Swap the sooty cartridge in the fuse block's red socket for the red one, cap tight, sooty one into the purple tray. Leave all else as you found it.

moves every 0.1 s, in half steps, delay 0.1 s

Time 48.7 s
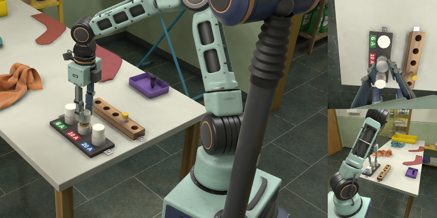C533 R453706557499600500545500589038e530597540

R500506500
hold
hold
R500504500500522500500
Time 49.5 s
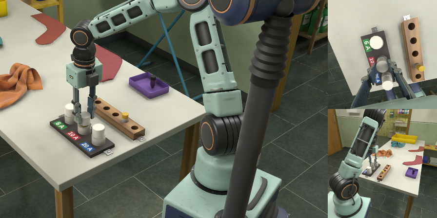C533 R452708557499600500578500563038e528596537

R500504500499606502500
R500504500499604502500
R502504501499604502500
R502504501499604502500
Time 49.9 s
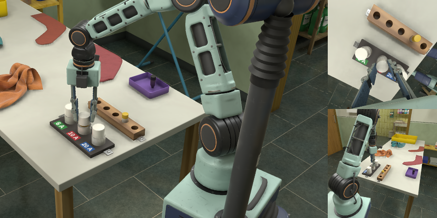C533 R452708557500600501600500490038e524594531

R502504501499606502500
R502504501501606503500
R502504501501606503500
R502504501501604503500
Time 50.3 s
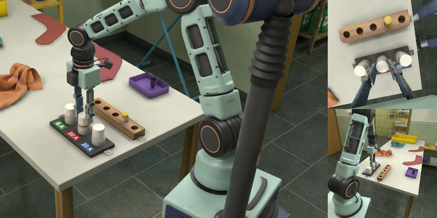C533 R452708557501600501563500422038e521593526

R502504501501606503500
R503504499501604503500
R503504499499604502500
R503504499500606500500
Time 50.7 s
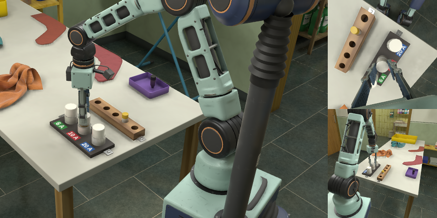C533 R452708557501600500490500400038e519592522

R503502499500608500500
R503502499499604502500
R503502499499606502500
R503502499499606502500
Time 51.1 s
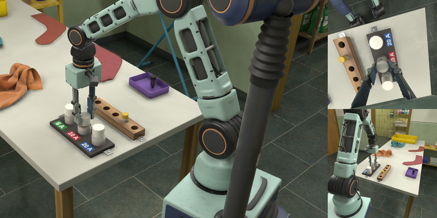C533 R453708557501600500422501437038e516592518

R503502499497606501500
R503502499497606501500e493500491
R503502499499606502500
R503502499498606503500
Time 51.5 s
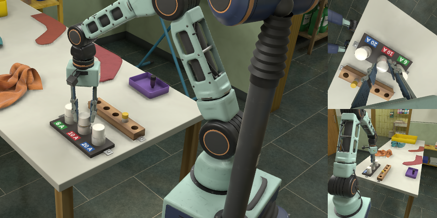C533 R453709557501600500401501511038e513592515

R503502499498604503500
R503502499499604502500
R503502499499604502500
R503502499499606502500
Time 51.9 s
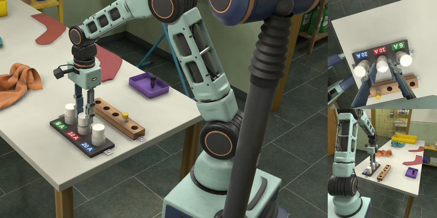C533 R453709557500600499437501578038e511592511

R503502499499606502500
R501502498499606502500
R501502498499602502500
R501502498500584500500
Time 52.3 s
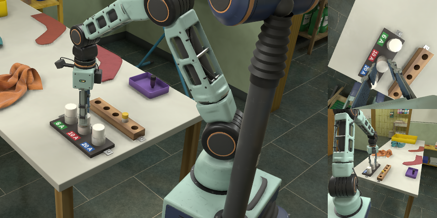C533 R453709557499600500511500599038e509592507

R503502499498560499500
R503502499497532501500
hold
hold
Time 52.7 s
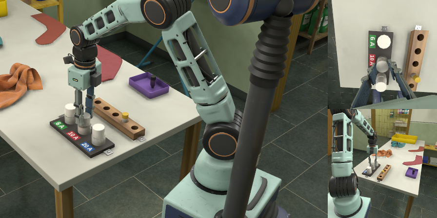C533 R453709557499600501548500588038e507592504

R500500500500500500500
hold
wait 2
R500500500500500500510
hold
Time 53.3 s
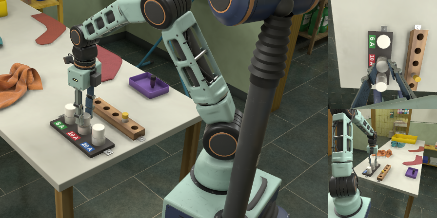C533 R453709557499600501548500588038e507592504

hold
hold
R500500500500498500500
R500500500500480500500
